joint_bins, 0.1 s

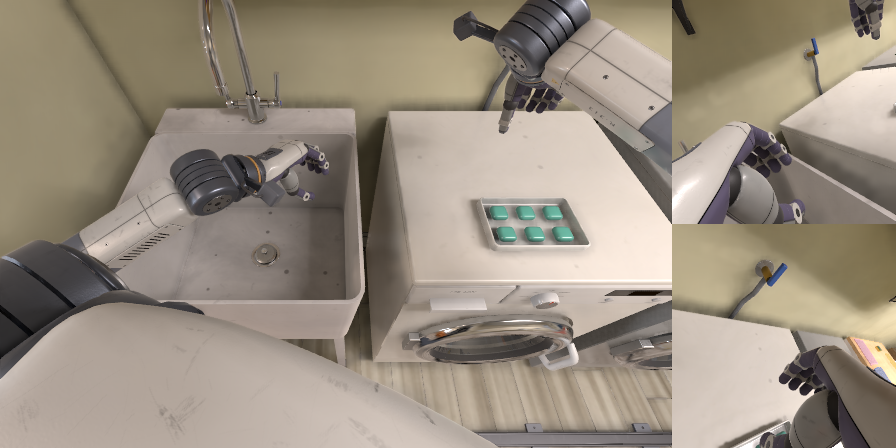R joints 86 12 -79 77 -141 93 -105, 686 -37 524, 11 -11 -99, 95 -29 13, 58, tips 15 11 124, 21 83 125, 4 84 126, -12 84 122, -28 86 109. L joints -17 50 5 138 31 -49 44, 457 253 423, 37 -33 -87, -92 -2 -39, 40, tips 15 -19 124, 21 -75 126, 4 -75 125, -13 -75 122, -28 -77 109. Torso joints 723. Base. Camera 113 33 873, 50 26 -83, 45 -89 0

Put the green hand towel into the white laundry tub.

128 128 128 127 128 127 128 154 128 128 128 128 128 128 128 128 128 128 128 128 128 128 128 129 128 127 127 128 128 128 107 128 128 128 128 128 128 128 128 128 128 128 128 128 128 128 128 135 114 128
